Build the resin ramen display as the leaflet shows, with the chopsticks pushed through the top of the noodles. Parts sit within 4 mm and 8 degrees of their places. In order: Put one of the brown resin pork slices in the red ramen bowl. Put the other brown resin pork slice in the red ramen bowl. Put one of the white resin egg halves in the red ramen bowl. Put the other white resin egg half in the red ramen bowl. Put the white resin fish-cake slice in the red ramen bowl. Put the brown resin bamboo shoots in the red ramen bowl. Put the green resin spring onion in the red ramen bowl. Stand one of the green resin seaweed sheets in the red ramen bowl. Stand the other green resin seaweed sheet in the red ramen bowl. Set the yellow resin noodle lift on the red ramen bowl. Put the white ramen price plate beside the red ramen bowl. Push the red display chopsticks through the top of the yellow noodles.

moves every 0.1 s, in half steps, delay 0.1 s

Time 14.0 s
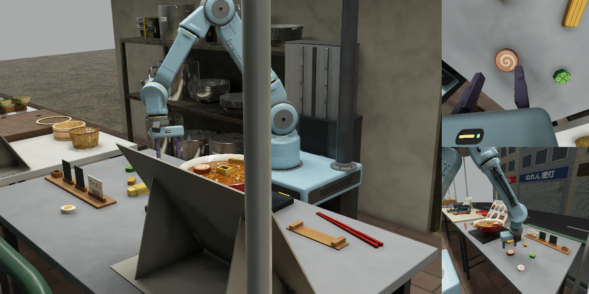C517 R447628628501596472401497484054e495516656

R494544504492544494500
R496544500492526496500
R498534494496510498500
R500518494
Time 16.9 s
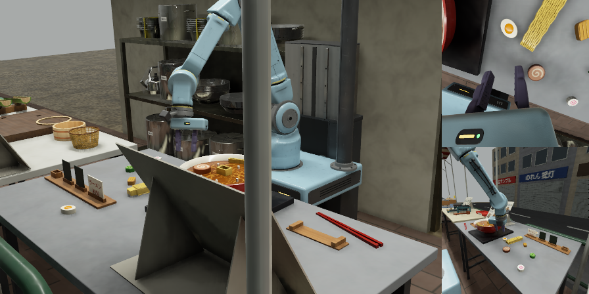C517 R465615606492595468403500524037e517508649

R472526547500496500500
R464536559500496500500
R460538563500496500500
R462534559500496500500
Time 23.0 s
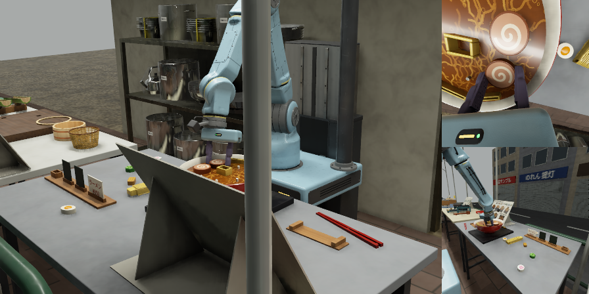C517 R488616577488594470407500538045e528508636

R500500500500500500506
hold
hold
R498500500
R496498500
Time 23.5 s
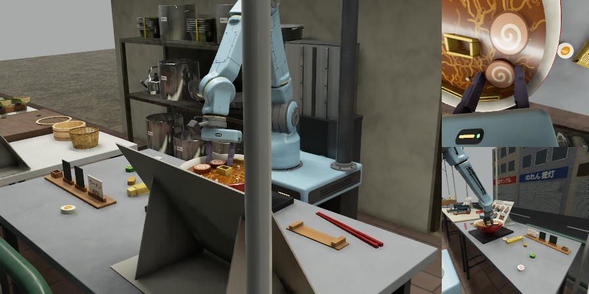C517 R488616577488594470407500538051e528508636

R498490500
R500480502
R498470502
R492462502500496500500
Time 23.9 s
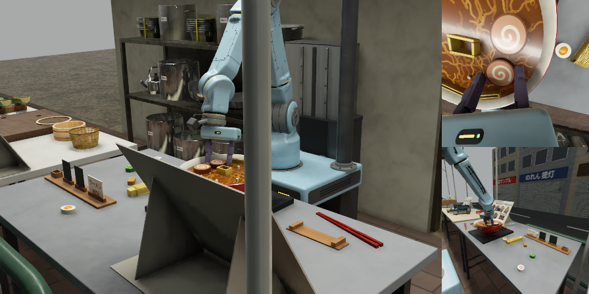C517 R488613577488594470407500538051e530507639

R472466511500480500500
R453474522500466500500
R443480524500460498500
R439490526500456498500
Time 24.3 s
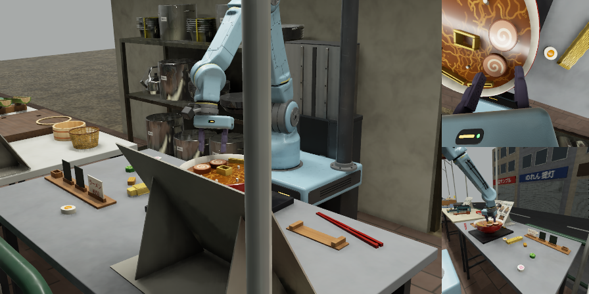C517 R481606580493594468402500521051e526507643

R435500528498454500500e446512506
R437526528496456500500
R439558528496458500500
R447578522496464500500
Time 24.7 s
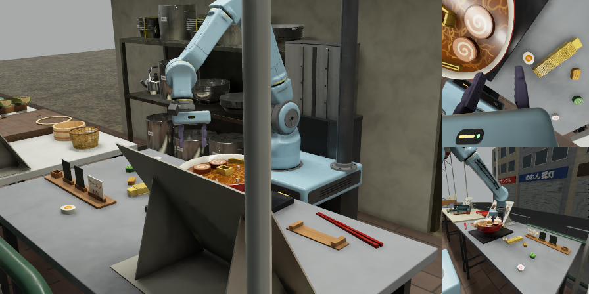C517 R467609586505594466401501487051e511511642

R461578517496472500500
R472564513496480500500
R480546509498486500500
R490524506
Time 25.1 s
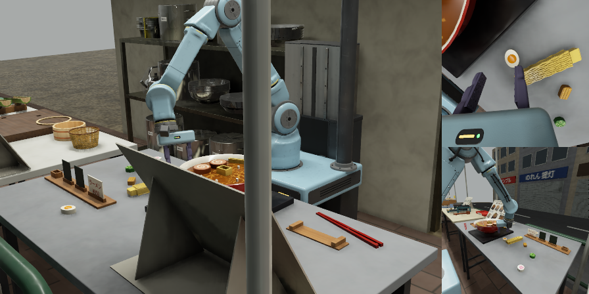C517 R459624590512593465405500468051e497518640

R496510502500498500500
hold
hold
R502502500500500500489
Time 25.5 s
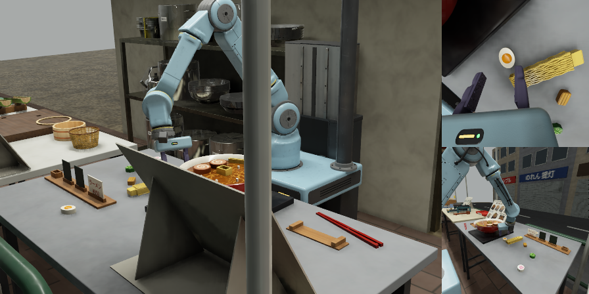C517 R458627590513593465406500466051e495519640

R502514496
R502528492
R504540488
R506542486
